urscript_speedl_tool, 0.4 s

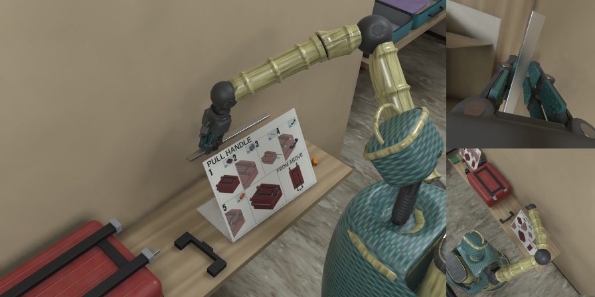R -36 1188 1293, -21 97 9, -63 -21 74, 22. Camera 1412, 1 68 73, 100 -1 0

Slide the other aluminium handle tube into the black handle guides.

speedl(in_tool([0.247, -0.032, -0.034, 0.02, 0.00, -0.05]), a=5)
rq_move(255)
